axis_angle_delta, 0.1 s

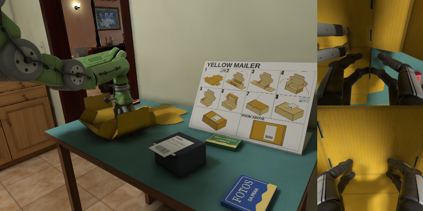R 550 39 17, 0 0 -100, 9 100 0, 80, tips 18 -48 146, 18 48 147, -18 48 147, -18 -48 146. L 613 150 55, 0 0 -100, 9 100 0, 34, tips 19 25 146, 18 -25 146, -18 -6 141, -18 7 141. Base. Camera 39 -821 388, 61 73 -29, 75 -66 -8

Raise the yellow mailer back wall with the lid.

right position: -0.2 -0.3 -1.1; rotation: -0.37 0.91 0.20 0.5; gripper: 7.9; index: 0.0 -0.2 0.1; middle: 0.0 0.0 0.0; ring: 0.0 -0.2 0.1
left position: -0.5 -0.1 0.4; gripper: 3.4; thumb: 0.0 0.0 0.0; index: 0.0 0.0 0.0; middle: 0.0 1.6 -0.9; ring: 0.0 -1.5 -0.9
base: 0.0 0.0 0.0
